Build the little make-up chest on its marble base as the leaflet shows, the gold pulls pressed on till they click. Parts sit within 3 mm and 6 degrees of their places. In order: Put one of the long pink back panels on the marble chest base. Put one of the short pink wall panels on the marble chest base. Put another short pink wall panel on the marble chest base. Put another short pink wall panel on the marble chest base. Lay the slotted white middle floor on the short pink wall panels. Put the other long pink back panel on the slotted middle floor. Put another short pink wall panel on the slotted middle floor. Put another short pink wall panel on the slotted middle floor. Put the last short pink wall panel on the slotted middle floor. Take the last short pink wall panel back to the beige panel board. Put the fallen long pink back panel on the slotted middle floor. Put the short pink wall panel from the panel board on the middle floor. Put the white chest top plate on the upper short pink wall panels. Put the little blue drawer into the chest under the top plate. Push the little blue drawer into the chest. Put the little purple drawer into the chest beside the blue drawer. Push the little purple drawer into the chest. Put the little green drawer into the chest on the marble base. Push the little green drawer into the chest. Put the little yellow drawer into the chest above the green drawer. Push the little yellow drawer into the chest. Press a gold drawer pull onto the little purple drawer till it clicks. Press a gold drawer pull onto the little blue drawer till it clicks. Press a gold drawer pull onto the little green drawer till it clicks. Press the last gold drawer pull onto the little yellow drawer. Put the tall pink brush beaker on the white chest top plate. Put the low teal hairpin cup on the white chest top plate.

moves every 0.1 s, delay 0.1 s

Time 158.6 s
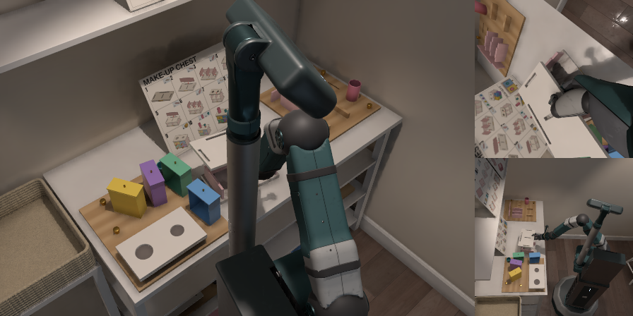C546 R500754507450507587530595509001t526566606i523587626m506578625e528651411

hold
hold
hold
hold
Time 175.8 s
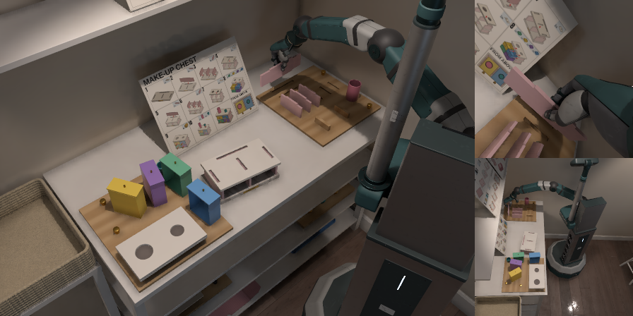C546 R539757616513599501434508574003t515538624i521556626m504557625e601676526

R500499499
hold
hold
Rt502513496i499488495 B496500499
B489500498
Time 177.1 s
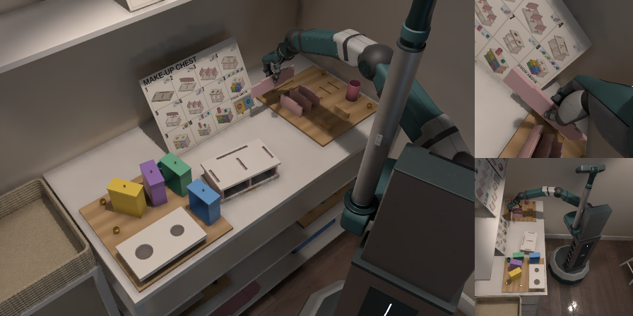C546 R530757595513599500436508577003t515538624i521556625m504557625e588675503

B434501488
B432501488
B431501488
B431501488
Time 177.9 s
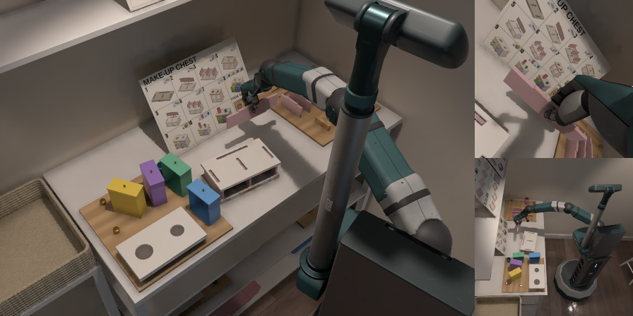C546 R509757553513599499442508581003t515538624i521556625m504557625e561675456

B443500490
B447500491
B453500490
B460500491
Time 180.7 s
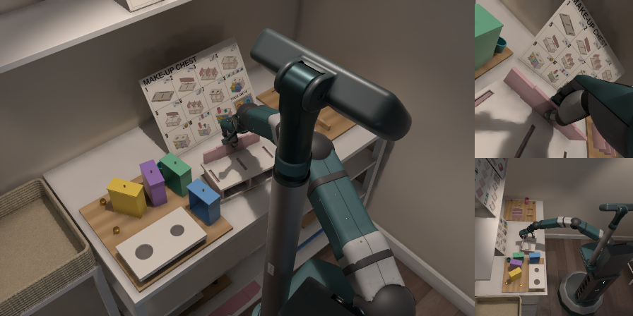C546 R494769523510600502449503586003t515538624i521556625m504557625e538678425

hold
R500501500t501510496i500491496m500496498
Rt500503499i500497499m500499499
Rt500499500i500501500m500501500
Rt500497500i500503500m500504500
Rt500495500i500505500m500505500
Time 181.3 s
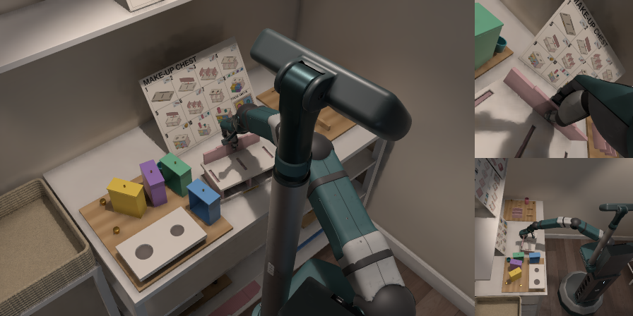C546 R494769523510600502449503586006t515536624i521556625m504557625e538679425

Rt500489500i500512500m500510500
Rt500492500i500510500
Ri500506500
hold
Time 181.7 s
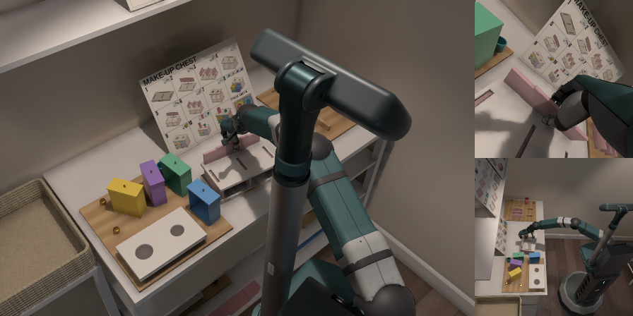C546 R494769523510600502449503586025t515527624i521567625m504567625e538679425

hold
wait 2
R500493500
R500484500t501506499i500497499m500499500
R501475500t501502500i500498500m500498500
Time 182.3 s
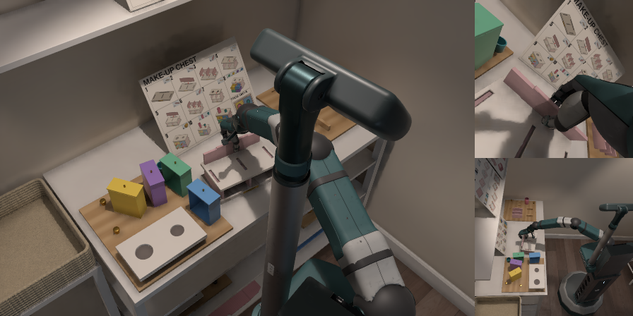C546 R494768523510600502449503586026t515526624i521568625m504568625e538678425

R502469501500502501500t501508498i500496499
R504474504501506504500t501515496i500491498m500495499
R506482508502511508500t500502500i500499500m500499500
R509489513502518514500t500505499i500497499m500498499
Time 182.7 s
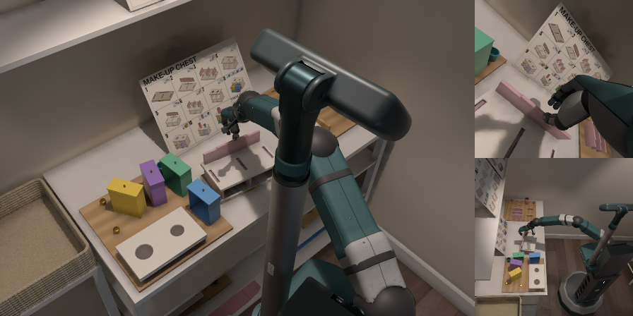C546 R494757524507600503453501588014t516535622i521562624m504565625e539672423

R513492517503523519500t499490503i500505502m500502501
R516496518503525522500
R517500519504525524500
R518505520504524525500
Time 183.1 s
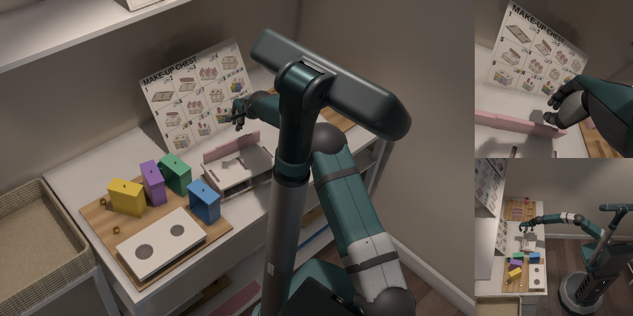C546 R498753531481598508485489598018t515532624i521564625m504565625e543670423

R518511519504523525500
R517515517504521525500
R516517516504518523500
R513516513503514519500
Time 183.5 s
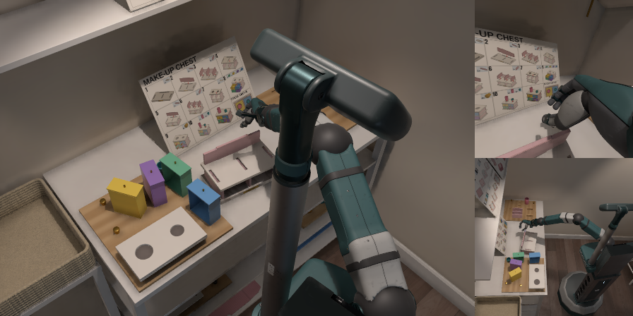C546 R504757540452584525525486596021t515529625i521565626m504565625e547673426

R511512510502511515500
R508508506502507510500
R505505503502504506500
R503502502501502503500
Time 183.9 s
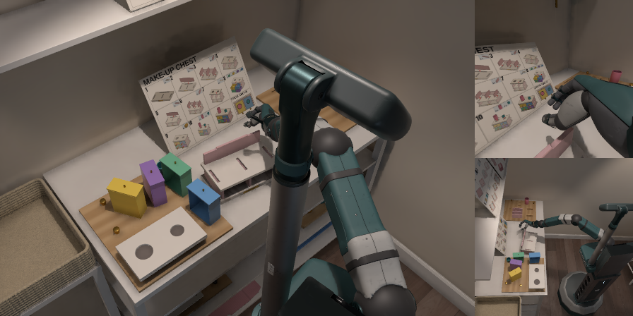C546 R508762545439570537544491589021t515529625i521565626m504565625e548679429

hold
hold
hold
B503500500
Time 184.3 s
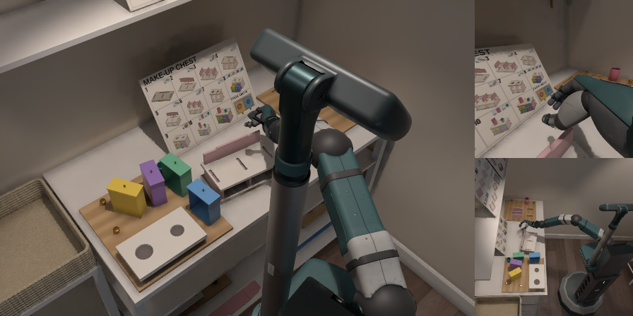C546 R509762546438568539546491588021t515529625i521565626m504565625e549680429

B511500500
B522500499
B533500498
B543500498
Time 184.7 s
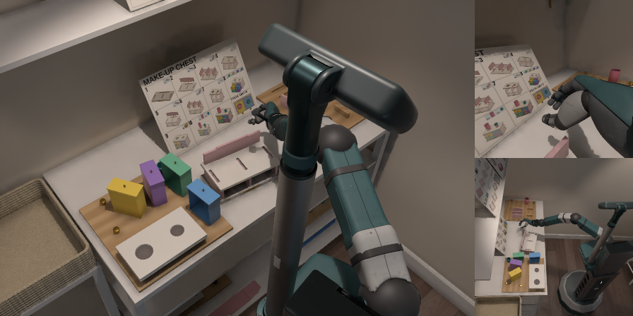C546 R514762551438568539546491588021t515529625i521565626m504565625e552680433

B552500498
B559500498
B563500497
B564500497
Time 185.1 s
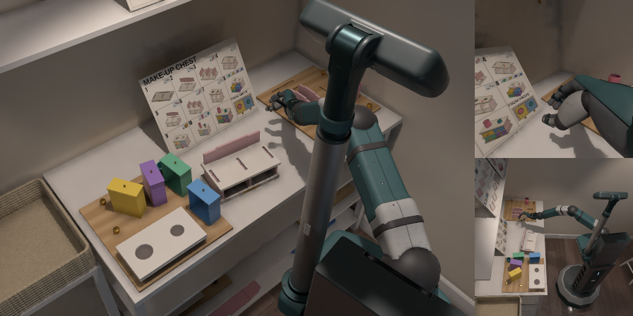C546 R530762569438568539546491588021t515529625i521565626m504565625e567680450

B564500497
B562500497
B557500497
B550500498
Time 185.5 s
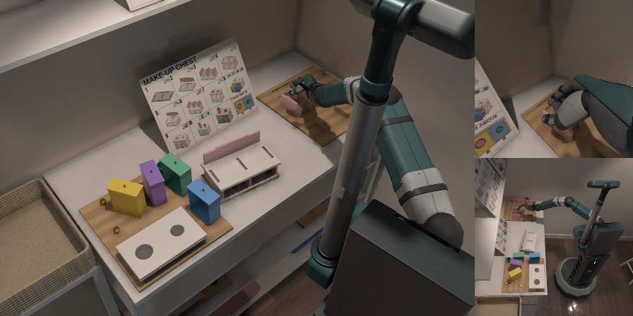C546 R550762590439568540547491588021t515529625i521565626m504565625e586680471

B543500499
B533500499
B521500499
B509500500
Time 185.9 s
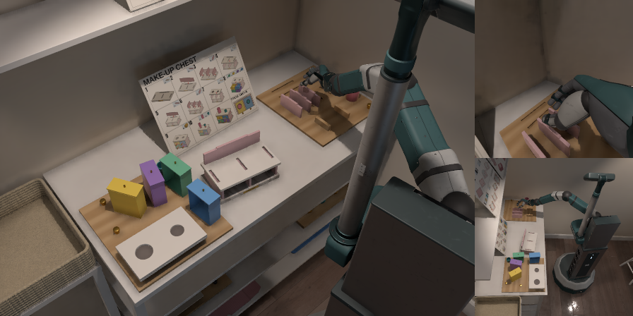C546 R563762604439568540547491588021t515529625i521565626m504565625e599680485

hold
hold
hold
hold
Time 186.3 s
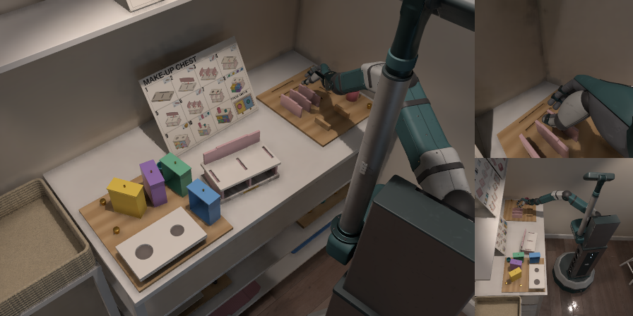C546 R563762604439568540547491588021t515529625i521565626m504565625e601680487

hold
R503504502501502503500
R506509504501505507500
R511516507502508513500
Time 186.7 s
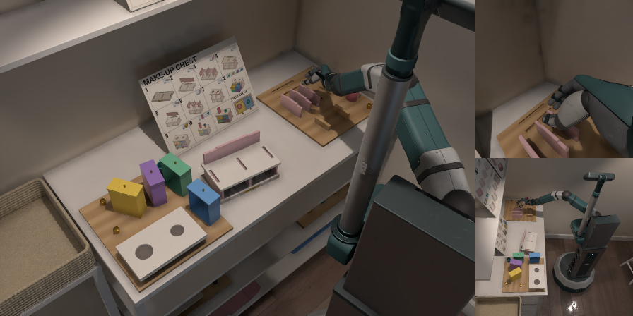C546 R564763605437566542550492586021t515529625i521565626m504565625e601681488

R515521510504510518500
R515523510504510518500
R513520509503508516500
R510513506502506511500
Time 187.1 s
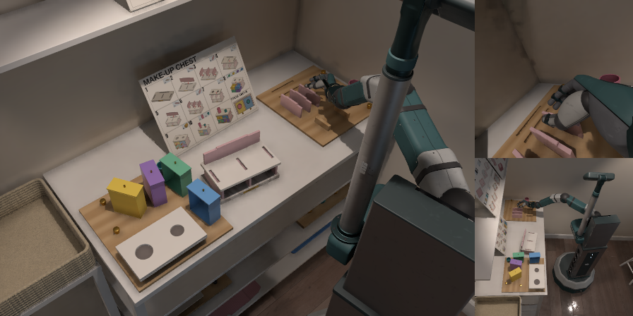C546 R569772609430547554562502578021t515529625i521565626m504565625e602691491

R507508504501504507500
R504503502
hold
hold
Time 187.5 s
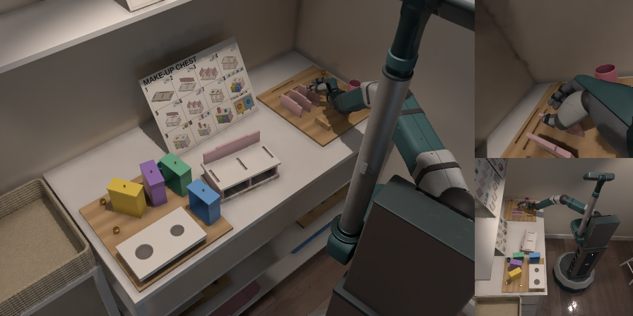C546 R571774611429540558565507576021t515529625i521565626m504565625e603697492

hold
hold
hold
R501500500
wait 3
R500507500
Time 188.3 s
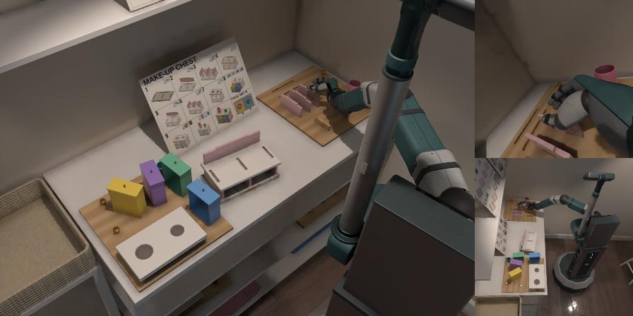C546 R572774611429540558565507575021t515529625i521565626m504565625e603697492

R500515500
R500522500
R500524500501500500500
R500520500
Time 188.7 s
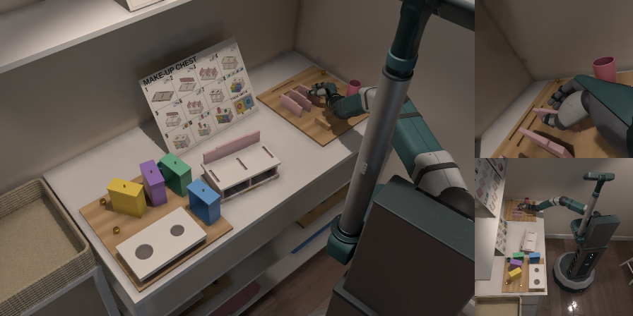C546 R571782611429540558565507576021t515529625i521565626m504565625e603702493

R501514500
R501507499
hold
hold
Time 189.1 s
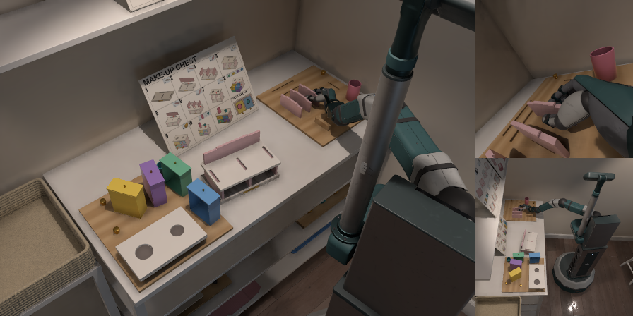C546 R571787611429540558565506576021t515529625i521565626m504565625e603709493

Rt500507500i500494500m500495500
hold
Ri500494500m500495500
Rt500506500i500494500m500495500
Rt500505500i500494500m500495500
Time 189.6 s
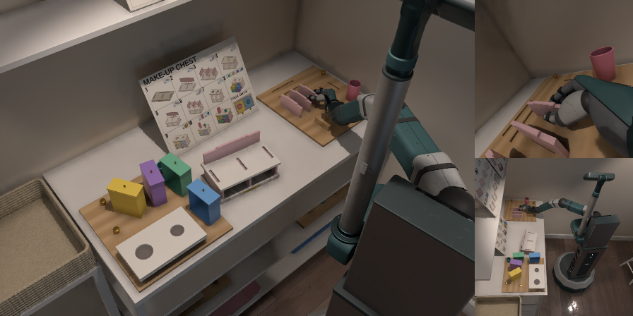C546 R571787611429540558565506576010t515535625i521559626m504561625e603709493

Rt500505500m500495500
Rt500502499i500497499m500499499
Rt501509497i500494498m500498499
Rt502515495i500490496m500496498
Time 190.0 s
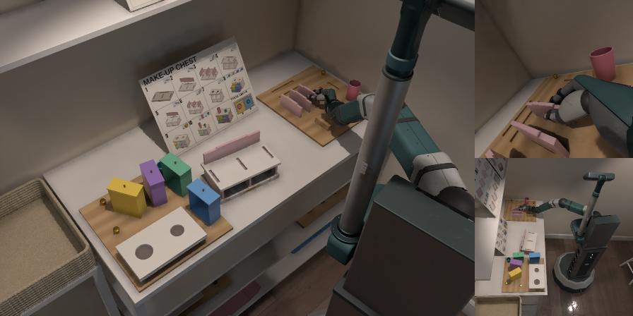C546 R572787611429540558565506576006t515536625i521556626m504557626e603709493

Rt502519493i499488495m500495497
hold
Ri499488495
Rm500495498
